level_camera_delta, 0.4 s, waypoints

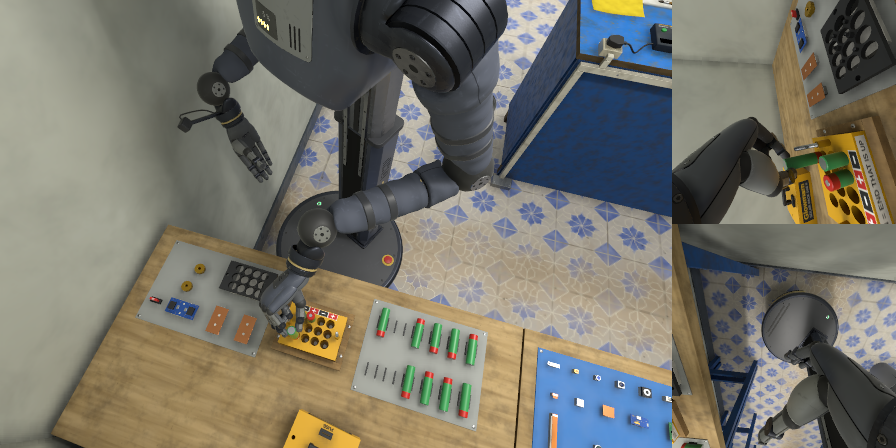R -200 776 526, 61 37 -70, -21 93 31, 96, tips 15 -12 123, 21 106 124, 4 106 125, -13 107 122, -28 104 102. L -99 743 125, 22 70 -68, 95 0 31, 6, tips 16 -32 124, 15 -60 126, 7 -45 63, -10 -43 55, -22 -42 50. Base. Camera 847, -1 90 44, 100 1 0

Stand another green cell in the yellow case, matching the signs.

R500500500500500500500 L500510501500500500494t500491498i501510497m500500501r500501501l500500500 B500500501
